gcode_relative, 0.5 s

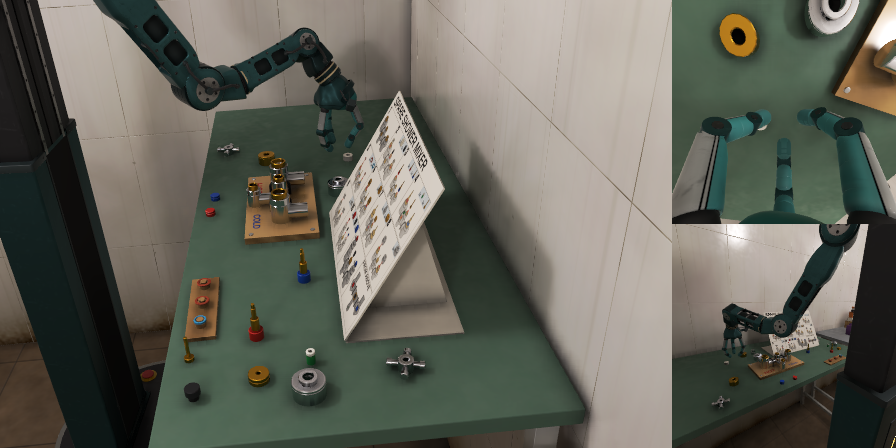R 487 250 917, -1 -1 -100, -99 12 1, 37, tips 0 -27 152, 23 13 153, -23 13 152. Base. Camera 519 -1222 1544, -3 86 -50, 100 0 -5

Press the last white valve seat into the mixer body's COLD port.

G91 G1 X21.7 Y35.9 Z-7.7 A-0.2 B-0.3 C2.1 S37.1
